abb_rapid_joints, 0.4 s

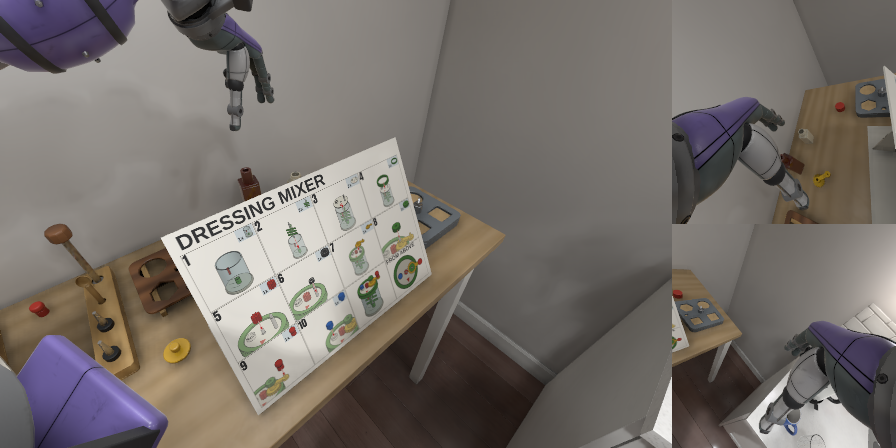R joints 5 135 31 115 111 -58 48, 415 -222 1326, 0 0 -100, 100 0 0, 96, tips 15 -12 123, 21 106 124, 4 106 125, -13 107 122. L joints 131 76 -99 104 76 -80 44, 470 393 1234, -1 1 -100, -96 -27 0, 96, tips 15 12 123, 24 -106 124, 6 -106 126, -10 -40 66. Torso joints 521. Base. Head 28 42. Camera 99 39 1424, 66 35 -67, 47 -88 0
T_ROB_R: MoveAbsJ [4.7,134.7,30.7,115.5,111.2,-58.4,47.6], vmax, fine, tool0;
T_ROB_R: g_MoveTo 96.0;
T_ROB_R: Set_thumb [14.9,-12.1,123.1];
T_ROB_R: Set_index [21.1,105.7,124.2];
T_ROB_R: Set_middle [4.0,106.3,125.3];
T_ROB_R: Set_ring [-12.5,106.7,121.6];
T_ROB_L: MoveAbsJ [130.6,75.9,-98.9,104.3,75.8,-80.2,43.6], vmax, fine, tool0;
T_ROB_L: g_MoveTo 96.0;
T_ROB_L: Set_thumb [15.0,12.3,123.0];
T_ROB_L: Set_index [24.0,-105.8,124.3];
T_ROB_L: Set_middle [6.1,-106.4,125.7];
T_ROB_L: Set_ring [-10.0,-40.4,65.6];
Set_torso [521.1];
Set_base [0.0,0.0,0.0];
Set_head [28.0,42.0];

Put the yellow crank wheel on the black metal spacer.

T_ROB_R: MoveAbsJ [4.7,134.8,30.7,115.5,111.2,-58.4,47.7], vmax, fine, tool0;
T_ROB_R: Set_thumb [14.9,-12.0,123.1];
T_ROB_L: MoveAbsJ [127.5,77.4,-100.0,105.6,72.0,-77.0,45.7], vmax, fine, tool0;
T_ROB_L: g_MoveTo 92.1;
T_ROB_L: Set_thumb [15.0,5.3,124.0];
T_ROB_L: Set_index [24.0,-95.8,125.3];
T_ROB_L: Set_middle [6.1,-98.4,124.7];
T_ROB_L: Set_ring [-10.0,-40.3,65.3];
Set_base [-0.2,-0.1,0.0];
Set_head [27.9,41.9];
